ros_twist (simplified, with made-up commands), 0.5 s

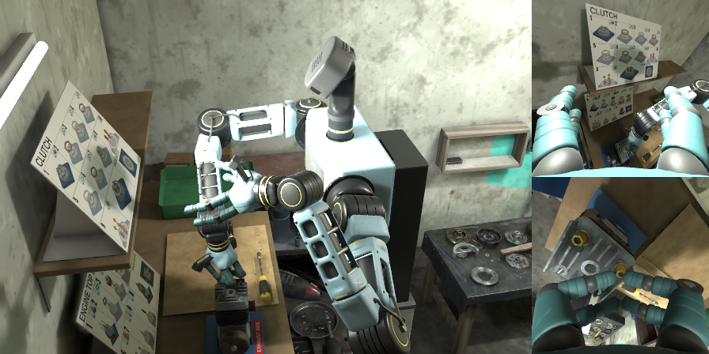R 364 10 208, -8 -5 -100, 59 -81 0, 6, tips 19 -12 108, 19 10 108, -19 8 107, -19 -8 108. L 385 204 640, 74 -59 -32, -54 -81 23, 112, tips 19 66 131, 19 -66 131, -19 -66 131, -19 66 131. Base. Camera 399 1167 1305, -11 -83 -55, -99 16 -3

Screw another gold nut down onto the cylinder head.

right_twist: {linear: {x: 0.040, y: -0.007, z: -0.001}, angular: {x: 0.00, y: 0.00, z: 2.14}}
right_gripper: {position: 0.012}
right_thumb: {thumb_x: 0.000, thumb_y: 0.000, thumb_z: 0.002}
right_index: {index_x: 0.000, index_y: 0.001, index_z: 0.002}
right_middle: {middle_x: 0.000, middle_y: 0.005, middle_z: 0.002}
right_ring: {ring_x: 0.000, ring_y: -0.005, ring_z: 0.002}
left_twist: {linear: {x: 0.000, y: 0.001, z: 0.000}, angular: {x: 0.00, y: 0.00, z: 0.00}}
left_gripper: {position: 0.112}
left_thumb: {thumb_x: 0.000, thumb_y: 0.000, thumb_z: 0.000}
left_index: {index_x: 0.000, index_y: 0.000, index_z: 0.000}
left_middle: {middle_x: 0.000, middle_y: 0.000, middle_z: 0.000}
left_ring: {ring_x: 0.000, ring_y: 0.000, ring_z: 0.000}
cmd_vel: {linear: {x: 0.000, y: 0.000}, angular: {z: 0.000}}
